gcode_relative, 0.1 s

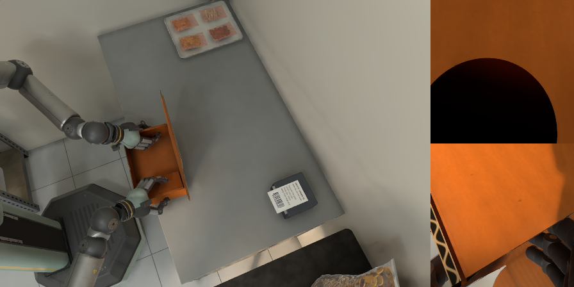R 486 -109 824, 74 26 -63, 7 89 45, 49, tips 0 -34 145, 23 36 147, 0 33 147, -23 33 147. L 522 109 793, 70 -2 -71, 4 100 1, 3, tips 0 20 144, 23 0 144, 0 -1 145, -23 -1 144. Base. Camera 546 -430 1929, 14 35 -93, 92 -39 0

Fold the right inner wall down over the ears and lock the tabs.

T1 G91 G1 X0.8 Y-0.7 Z0.0 A-0.9 B-0.1 C0.3 S31.7
T1 M100 (middle) 0.0 -1.3 0.9
T1 M100 (ring) 0.0 -1.3 0.9
T2 G91 G1 X0.0 Y0.0 Z0.0 A0.0 B0.0 C0.0 S0.0
